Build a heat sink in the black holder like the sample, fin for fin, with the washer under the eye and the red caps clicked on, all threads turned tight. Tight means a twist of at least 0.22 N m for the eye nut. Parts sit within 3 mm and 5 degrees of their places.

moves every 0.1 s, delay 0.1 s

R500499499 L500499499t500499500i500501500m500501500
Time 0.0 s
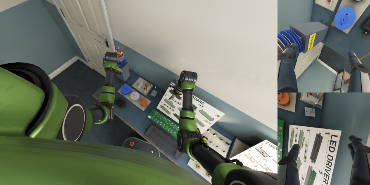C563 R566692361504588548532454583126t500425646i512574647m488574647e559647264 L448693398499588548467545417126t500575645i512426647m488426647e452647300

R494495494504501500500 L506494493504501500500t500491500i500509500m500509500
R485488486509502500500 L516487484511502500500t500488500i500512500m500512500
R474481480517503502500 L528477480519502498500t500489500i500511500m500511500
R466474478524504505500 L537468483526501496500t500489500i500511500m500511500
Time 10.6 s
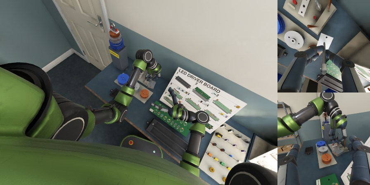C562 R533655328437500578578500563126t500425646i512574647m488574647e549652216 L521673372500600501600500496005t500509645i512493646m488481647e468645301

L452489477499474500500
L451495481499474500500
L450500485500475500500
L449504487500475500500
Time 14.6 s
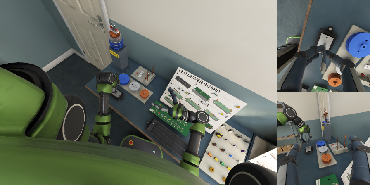C562 R533655328437500578578500563126t500425646i512574647m488574647e549652216 L455684357493600498535504594005t500509645i512493646m488481647e451653259

L500503499
L500502499
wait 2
L500498499t500501501i500505497
L500494499t500502502i500506496
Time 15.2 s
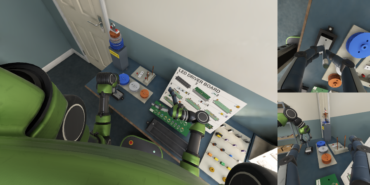C562 R533655328437500578578500563126t500425646i512574647m488574647e549652216 L455685357493600498535504594005t500509645i512493646m488481647e450653259

L500491499t500501502i500507496
L500489499i500510495
Lt500495499i500511495
L500494499500500500500t500491496i500511495
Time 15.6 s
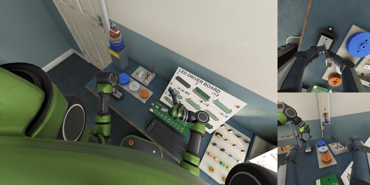C562 R533655328437500578578500563126t500425646i512574647m488574647e549652216 L455683357493600498535504594008t500513648i512495644m488481647e451653259

hold
Lt500495497i500499501
L500498499t500493495i500498501
Lt500491495i500498501
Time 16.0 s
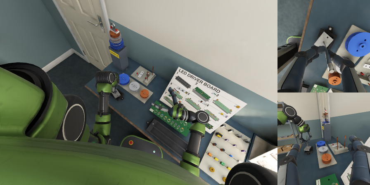C562 R533655328437500578578500563126t500425646i512574647m488574647e549652216 L455682357493600498535504594007t500512647i512496644m488481647e451653260

Lt500491494i500502499
Lt500494497i500506497
Lt500499500i500503499
L499500499t500505503i500499501
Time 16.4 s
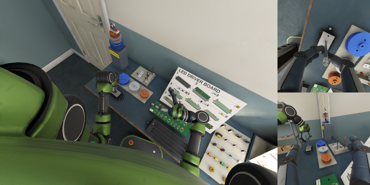C562 R533655328437500578578500563126t500425646i512574647m488574647e549652216 L455682357493600498535504594000t500503641i512493645m488481647e450653260

Lt500514503i500489501m500494500
Lm500497500
L500500499t500509501m500499500
Lt500504501i500496501m500504500
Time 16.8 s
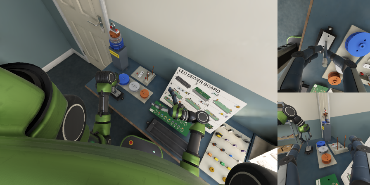C562 R533655328437500578578500563126t500425646i512574647m488574647e549652216 L455682357493600498535504594015t500514644i512487646m488477647e451653260

Lt500503501m500505500
hold
Li500499500m500502500
hold
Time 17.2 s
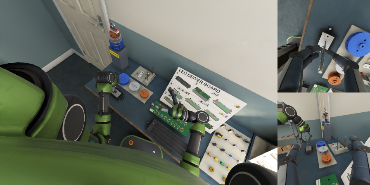C562 R533655328437500578578500563126t500425646i512574647m488574647e549652216 L455682357493600498535504594019t500518645i512483647m488482647e451653260

hold
L501502497503500501500
L503504496507499502500
L504505494509499503500
L504504494509499503500
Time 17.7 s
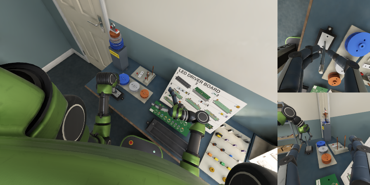C562 R533655328437500578578500563126t500425646i512574647m488574647e549652216 L455683357492600501534501594020t500519645i512482647m488482647e450653258

L503503496
L501501498504500502500
hold
L500500499
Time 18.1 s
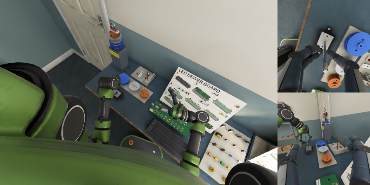C562 R533655328437500578578500563126t500425646i512574647m488574647e549652217 L456684356490599508534496594020t500519645i512482647m488482647e450652253

hold
hold
Lt500491500i500507500
Li500509499
Lt500492500i500509499
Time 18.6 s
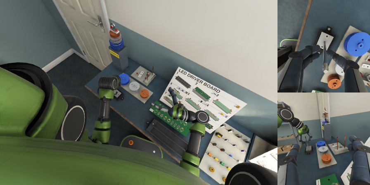C562 R533655328437500578578500563126t500425646i512574647m488574647e549652216 L456684356489599508534496594017t500517645i512483647m488482647e449652252

Li500509498
Lt500495500
Lt500495499i500507497
Lt500494499i500510496
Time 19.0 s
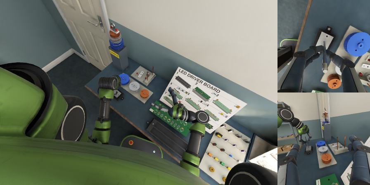C562 R533655328437500578578500563126t500425646i512574647m488574647e549652216 L456684356489599508534496594006t500510646i512492646m488482647e449652252

Lt500494498i500512495
Lt500494497i500512494
Lt500493496i500513494
Lt500494495
hold
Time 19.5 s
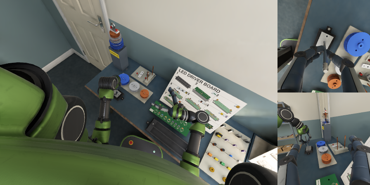C562 R533655328437500578578500563126t500425646i512574647m488574647e549652216 L456684356489599508534496594005t500509646i512493645m488482647e449652252

hold
hold
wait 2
L500498499
L501498499
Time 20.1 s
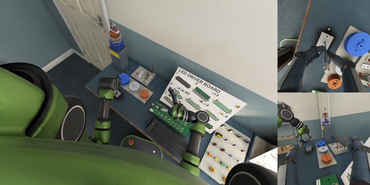C562 R533655328437500578578500563126t500425646i512574647m488574647e549652216 L456684356489599508534496594005t500510645i512494645m488482647e449652252

hold
hold
hold
L500495499
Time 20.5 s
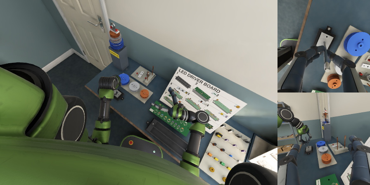C562 R533655328437500578578500563126t500425646i512574647m488574647e549652216 L457684356489599508534496594005t500510645i512494645m488482647e449652252

L499492499500500499500
L498490500498500497500
L496491501496499495500
L496493502494499492500
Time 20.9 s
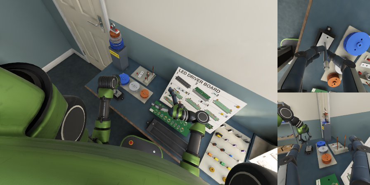C562 R533655328437500578578500563126t500425646i512574647m488574647e549652216 L456682356491599507534496594005t500510644i512494645m488482647e450652252

L495496502494499492500
L496497501495499493500
hold
hold
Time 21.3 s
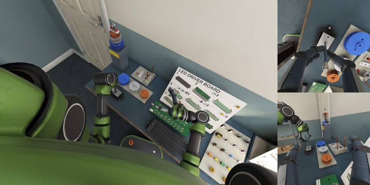C562 R533655328437500578578500563126t500425646i512574647m488574647e549652216 L455681357498600501532499595005t500510644i512494645m488482647e451653257

hold
hold
hold
L500499499501498502500
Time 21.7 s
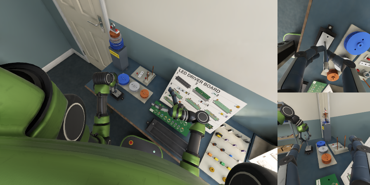C562 R533655328437500578578500563126t500425646i512574647m488574647e549652216 L455681357500600501532500595005t500510644i512494645m488482647e451653258

L501500499501496503500
L501500499501495504500
L501500499501495504500
L501500499500496503500
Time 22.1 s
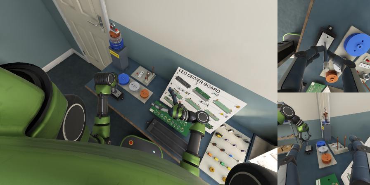C562 R533655328437500578578500563126t500425646i512574647m488574647e549652216 L455681357497600501529500596005t500510644i512494645m488482647e451653257

hold
hold
hold
hold
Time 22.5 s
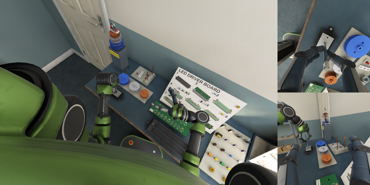C562 R533655328437500578578500563126t500425646i512574647m488574647e549652216 L455682357495600501526501597005t500510644i512494645m488482647e450653257

L500500499
hold
L500501498
L500502498
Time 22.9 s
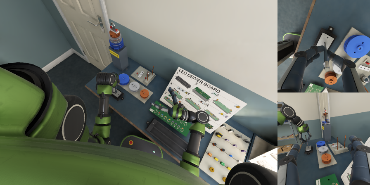C562 R533655328437500578578500563126t500425646i512574647m488574647e549652216 L455682357495600501526501597005t500510644i512494645m488482647e450653257

L500502498
L500503499
L500503499
L499503499
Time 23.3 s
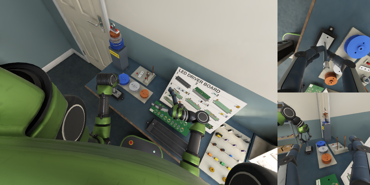C562 R533655328437500578578500563126t500425646i512574647m488574647e549652216 L455683357495600501526501597005t500510644i512494645m488482647e450653257

L499503499
L499503499
L500503499
hold
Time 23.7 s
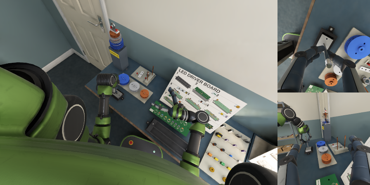C562 R533655328437500578578500563126t500425646i512574647m488574647e549652216 L455684357495600501526501597005t500510644i512495645m488482647e450653257

hold
L500500499t500503503i500495502
Li500495502
hold
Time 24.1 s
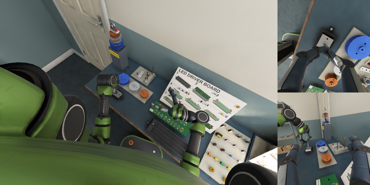C562 R533655328437500578578500563126t500425646i512574647m488574647e549652216 L455684357495600501526501597000t500507644i512498643m488482647e450653257

L500499499t500502501i500497501
Lt500502501i500498501
Lt500509500i500487502m500501500
Lt500512500i500486502m500499500
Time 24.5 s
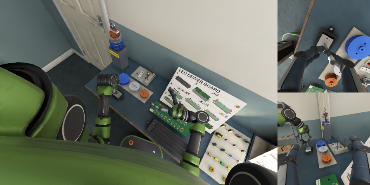C562 R533655328437500578578500563126t500425646i512574647m488574647e549652216 L455684357495600501526501597006t500510646i512494645m488482647e450653256

Lt500509499i500489501
Lt500504500
hold
hold
hold
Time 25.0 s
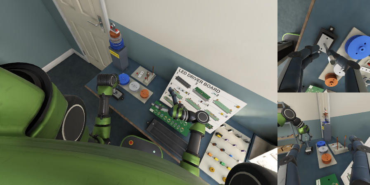C562 R533655328437500578578500563126t500425646i512574647m488574647e549652216 L455684357495600501526501597023t500521646i512481646m488481647e450653256

hold
L498499500498502497500
L497499501496504494500
L495499503494507490500
L495499503493508488500
L495498503494508488500
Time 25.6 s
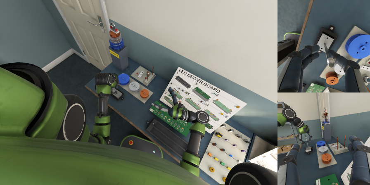C562 R533655328437500578578500563126t500425646i512574647m488574647e549652216 L455684357499600498529502596023t500521646i512481646m488481647e451653259

L496498502495507490500
L497498501
hold
hold
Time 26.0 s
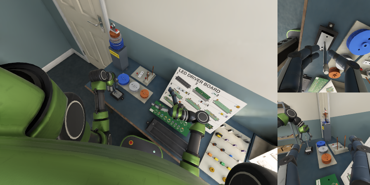C562 R533655328437500578578500563126t500425646i512574647m488574647e549652216 L454684358510599492537504593023t500521646i512481646m488481647e451653264

hold
hold
Lt500490500i500506501
Li500508499
Lt500491500i500509499
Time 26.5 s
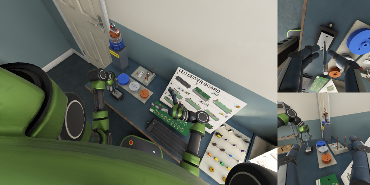C562 R533655328437500578578500563126t500425646i512574647m488574647e549652216 L454684358511599491538504593020t500519646i512482647m488481647e451653265

Li500510498
Lt500495499i500508498
Lt500494498
Lt500493498i500508497
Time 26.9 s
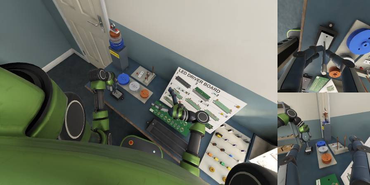C562 R533655328437500578578500563126t500425646i512574647m488574647e549652216 L454684358511599491538504593007t500511646i512492646m488481647e451653265

Lt500493497i500511496
Li500512495
Lt500493496i500512494
Li500513494
Lt500493496
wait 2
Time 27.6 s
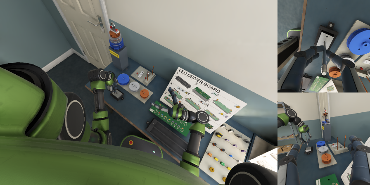C562 R533655328437500578578500563126t500425646i512574647m488574647e549652216 L454684358511599491538504593005t500510645i512493645m488481647e451653264

L499498500499499500500
L499497501499498500500
L498497503499497501500
L497497503500497501500
L497498502501497502500
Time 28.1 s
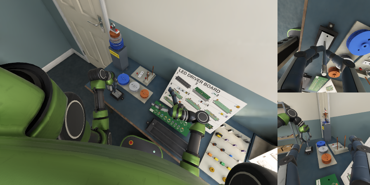C562 R533655328437500578578500563126t500425646i512574647m488574647e549652216 L453684358511599490536506593005t500510645i512494645m488481647e451653265

L498499501502497503500
L500500499503498504500
L503500498504499504500
L504500496504500505500
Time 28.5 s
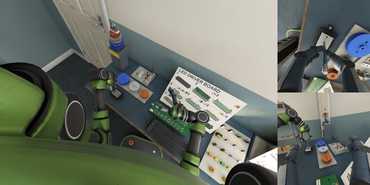C562 R533655328437500578578500563126t500425646i512574647m488574647e549652216 L453684359508599492533505594005t500510645i512494645m488481647e451653265

L504500496504500505500
hold
hold
hold
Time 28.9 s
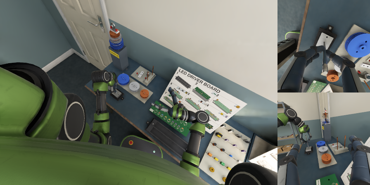C562 R533655328437500578578500563126t500425646i512574647m488574647e549652216 L454684358503600496533503594005t500510645i512494645m488481647e451653262

hold
L501500497502499501500
L502500496503499503500
L503501495505499504500
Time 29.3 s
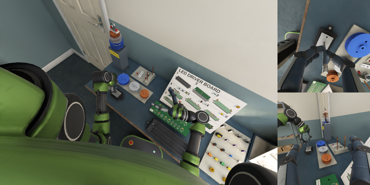C562 R533655328437500578578500563126t500425646i512574647m488574647e549652216 L454685358503600496532503595005t500510645i512494645m488481647e451653261

L503501495505499504500
hold
L502500497
hold
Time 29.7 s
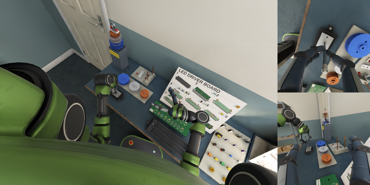C562 R533655328437500578578500563126t500425646i512574647m488574647e549652216 L455685357499600501531500595005t500510645i512494645m488481647e451653257

hold
hold
Lt500499500i500501499
Lt500499500i500501500
Lt500501500i500499500m500498500
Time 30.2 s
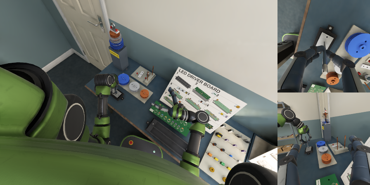C562 R533655328437500578578500563126t500425646i512574647m488574647e549652216 L455685357499600501531499595007t500511645i512493645m488481647e451653256

Lt500502500i500498500m500497500
Lt500504499i500497499m500495500
Lt500507500i500492500
Lm500499500
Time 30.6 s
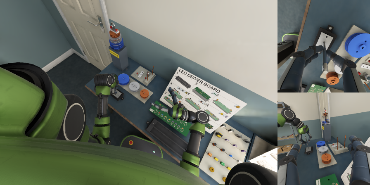C562 R533655328437500578578500563126t500425646i512574647m488574647e549652216 L455685357499600501531499595013t500514645i512490645m488478647e451653257

Li500494501m500503500
Lm500505500
Li500498501
Lm500503500
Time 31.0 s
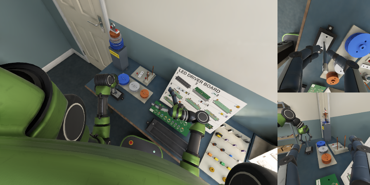C562 R533655328437500578578500563126t500425646i512574647m488574647e549652216 L455685357499600501531499595020t500519646i512483646m488480647e451653257

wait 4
L499500499
hold
hold
L500500499
hold
hold
L493491501t500508500i500492500m500492500
L485483504t500517500i500484500m500484500
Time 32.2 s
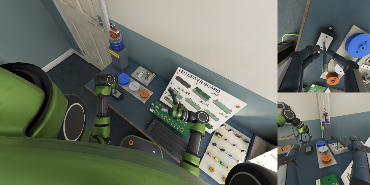C562 R533655328437500578578500563126t500425646i512574647m488574647e549652216 L455685357499600501531499595019t500519646i512482647m488482647e451653256

L473477513500502500500t500523500i500477500m500477500
L467478522500505500500t500526500i500473500m500474500
L479488532500511500500t500521500i500477500m500478500
L499500538500516500500t500513499i500486499
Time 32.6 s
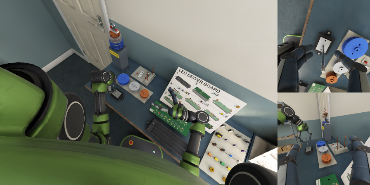C562 R533655328437500578578500563126t500425646i512574647m488574647e549652217 L449680360499600501533499595065t500542646i512460647m488460647e451653262

L518510542500521500500
L529515543500522500500
L533516543500523500500t500501500i500499500
L534517543500523499500
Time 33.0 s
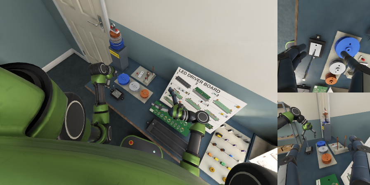C562 R533655328437500578578500563126t500425646i512574647m488574647e549652216 L450682372499600501550500587091t500555645i512446646m488447647e450653275

L534518542500523499500
L532520540500522499500
L526521532500518499500
L519521522500513499500
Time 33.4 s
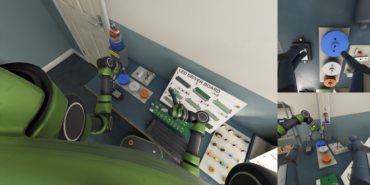C562 R533655328437500578578500563126t500425646i512574647m488574647e549652216 L460687386499600500569500572092t500555645i512446647m488447647e450651289

L511516512
hold
hold
hold
